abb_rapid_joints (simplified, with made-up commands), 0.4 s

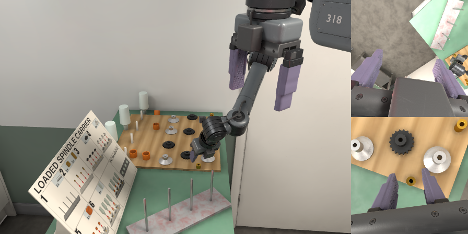R joints -28 29 -23 98 48 -77 -94, 191 -424 65, -8 -49 -87, -99 16 0, 44. L joints 148 -1 -132 113 -30 39 -157, 392 -3 538, 0 0 -100, 0 -100 0, 94. Torso joints 741. Base. Camera 757 310 738, -47 -74 -47, -84 54 -1
T_ROB_R: MoveAbsJ [-27.6,28.5,-23.1,97.7,48.2,-76.6,-94.1], v10, fine, tool0;
T_ROB_R: g_MoveTo 44.0;
T_ROB_L: MoveAbsJ [147.7,-1.1,-132.3,113.3,-29.7,39.0,-156.5], v10, fine, tool0;
T_ROB_L: g_MoveTo 94.0;
Set_torso [741.3];
Set_base [0.0,0.0,0.0];

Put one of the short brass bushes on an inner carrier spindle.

T_ROB_R: MoveAbsJ [-26.2,24.1,-20.6,91.2,43.6,-71.5,-92.8], v80, fine, tool0;
Set_base [0.1,0.2,0.0];
